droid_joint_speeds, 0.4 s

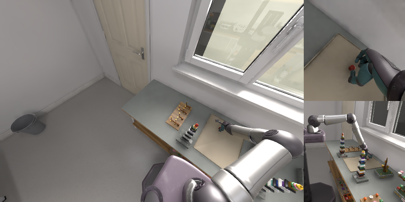R joints 22 81 18 71 34 -10 -57, 682 -89 22, 0 0 -100, 100 -7 0, 16, tips 17 25 107, 17 68 108, 6 44 74, -10 40 66, -21 39 59. Torso joints 775. Base. Camera 2 198 932, 47 37 -80, 61 -79 0

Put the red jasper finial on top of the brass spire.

[0.00, 0.05, 0.01, -0.04, -0.03, -0.01, 0.01, 0.83, 0.000, 0.000, 0.000, 0.000, 0.000, 0.000, 0.000, 0.000, 0.000, 0.000, 0.000, 0.000, 0.000, 0.000, 0.000, 0.000, 0.000, 0.000, 0.000]
